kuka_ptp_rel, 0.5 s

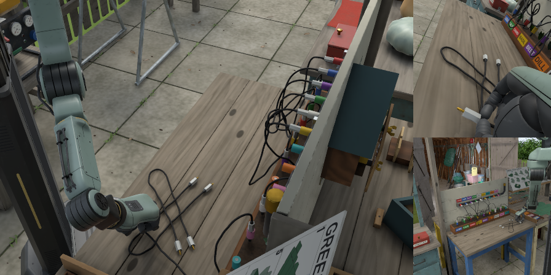R joints 88 28 52 33 -100 -107, 193 -460 25, -4 14 -99, 93 36 1, 0, tips 22 49 128, 24 69 130, 8 53 85, -13 49 75. Torso joints 822. Base. Camera 163 -1175 980, 21 70 -68, 96 -29 0

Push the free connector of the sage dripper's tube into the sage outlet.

PTP_REL {A1 -7.40, A2 1.37, A3 10.60, A4 -9.46, A5 -2.95, A6 33.53}
